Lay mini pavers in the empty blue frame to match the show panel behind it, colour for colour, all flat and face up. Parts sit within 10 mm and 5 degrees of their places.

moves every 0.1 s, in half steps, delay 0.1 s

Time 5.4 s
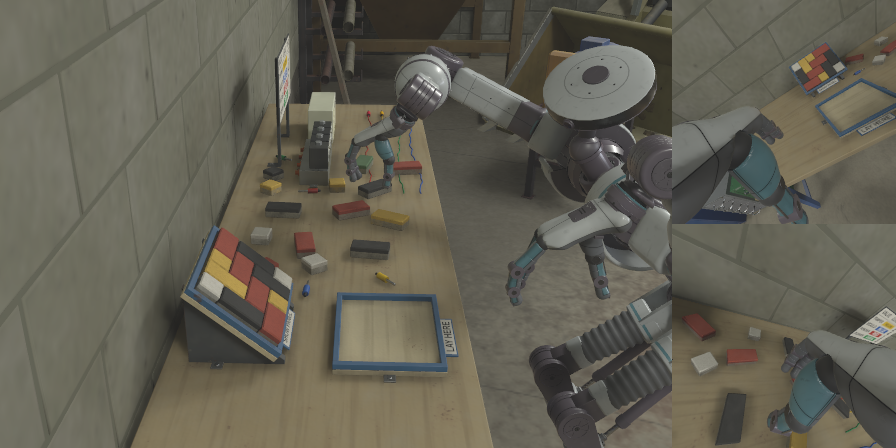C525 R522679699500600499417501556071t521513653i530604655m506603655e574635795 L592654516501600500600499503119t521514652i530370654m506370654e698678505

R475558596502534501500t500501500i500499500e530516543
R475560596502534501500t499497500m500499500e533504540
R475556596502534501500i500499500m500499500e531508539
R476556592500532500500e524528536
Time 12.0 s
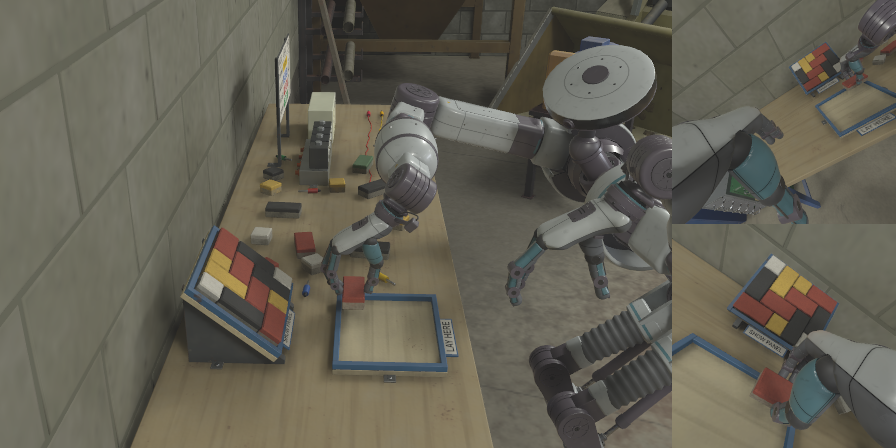C525 R510706609500600500400500503043t522525653i530587655m506588655e549642723 L592654516501600500600499503119t521514652i530370654m506370654e698678505

R500522500
R502528501
R502528501
R500524500e499508497
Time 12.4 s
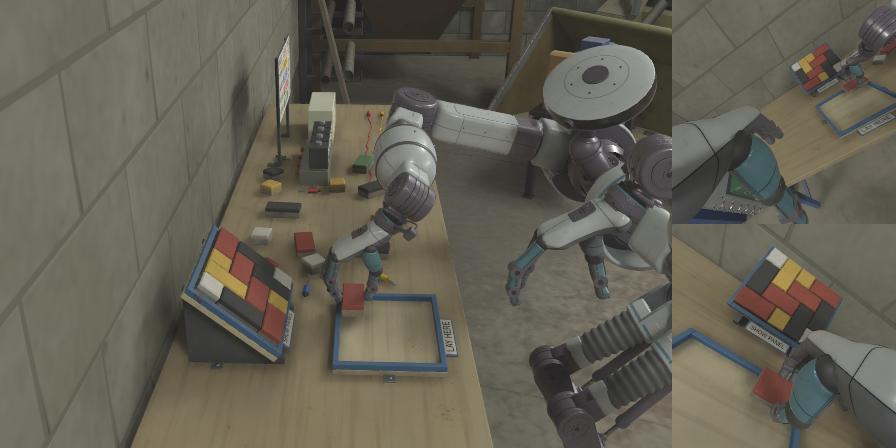C525 R510712609500600500400500504043t522525653i530587655m506588655e548647723 L592654516501600500600499503119t521514652i530370654m506370654e698678505

R500512500
hold
hold
hold
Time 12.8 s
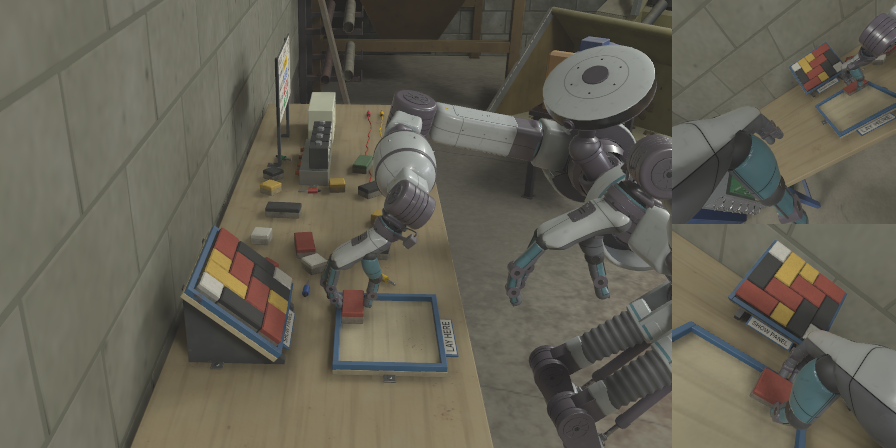C525 R510714609500600500400500504043t522525653i530587655m506588654e548647723 L592654516501600500600499503119t521514652i530370654m506370654e698678505

R500500500t501516497i499489497m500495498
Rt500506499i500496499m500498499
R502498501t500499500i500501500m500501500
R503496499
R500486500t500499500m500501500
R499476502i500501500m500501500
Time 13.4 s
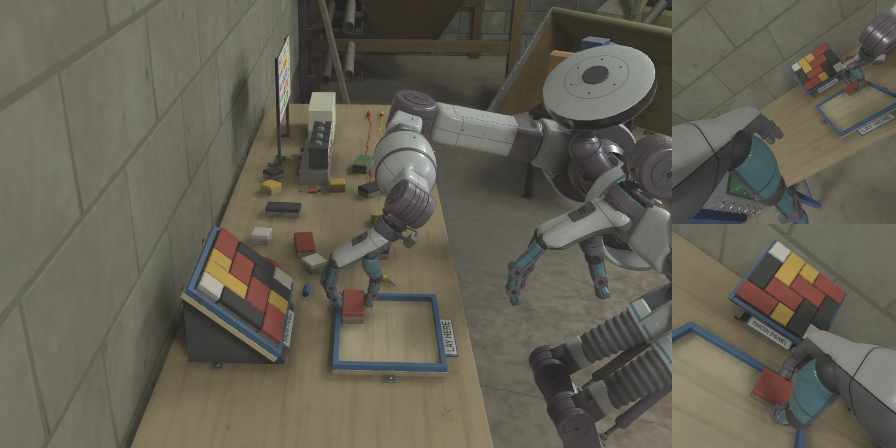C525 R510714609500600500400500504046t521523653i530589655m506590655e548647723 L592654516501600500600499503119t521514652i530370654m506370654e698678505

R496460509500498500500t500497500i500503500m500503500
R491450522500492500500t500494500i500508500m500506500
R478456553500482500500t500492500i500510500m500509500e505480565
R465476583501474498500t500493500i500509500m500509500e507492603
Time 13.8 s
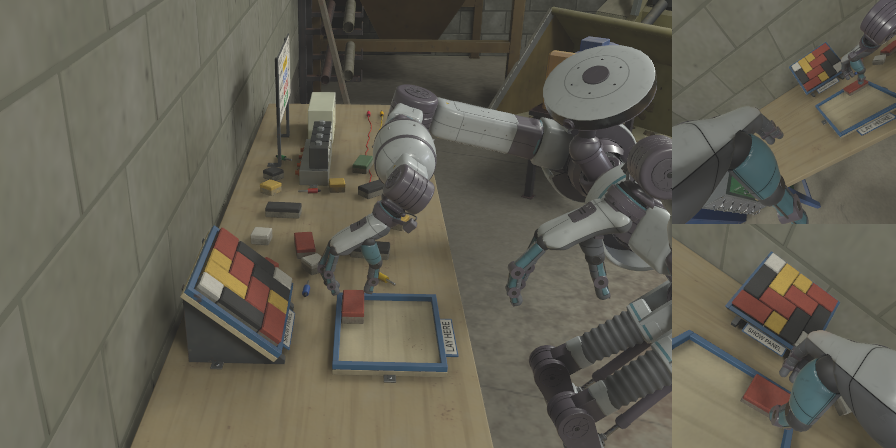C525 R509705612500600500400500500055t521519653i530594655m506594655e549644726 L592654516501600500600499503119t521514652i530370654m506370654e698678505

R457490601501468498500t500497500e509508623
R455498607500466500500e514516627
R455500607498466499500e520522628
R458504606499466497500e523528616
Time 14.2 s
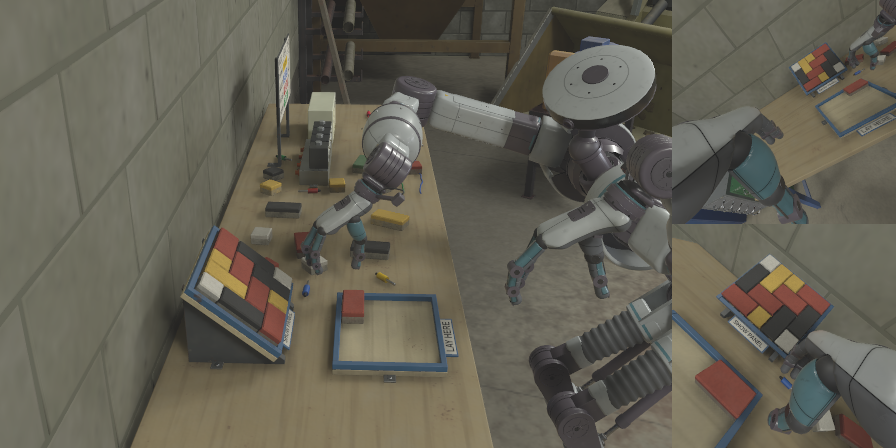C525 R500703633499600500403499477066t521515653i530601655m506602655e551644748 L592654516501600500600499503119t521514652i530370654m506370654e698677505

R458508604501466498500e526530609
R456506599500468500500e529528597
R462512586498472499500e527528581
R471516570498476499500
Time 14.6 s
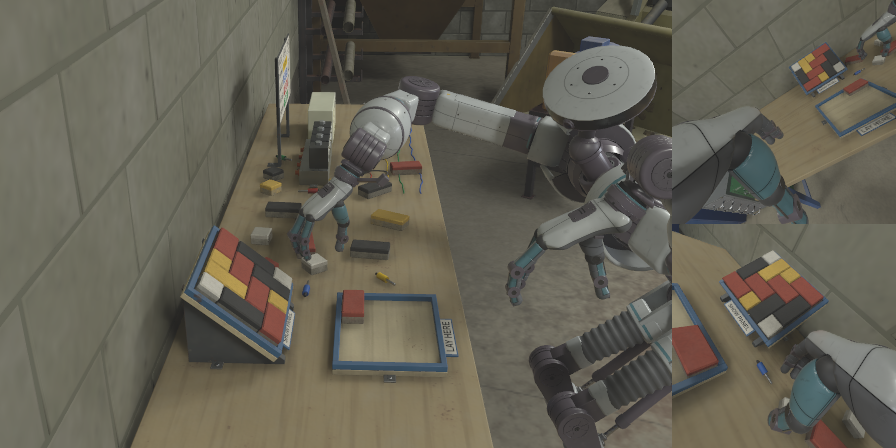C525 R492705653500600500411500455066t521515653i530601655m506602655e556649771 L592654516501600500600499503119t521514652i530370654m506370654e698678505

R481520551500484500500
R485518535500490500500
R490510518500494500500
R498504506
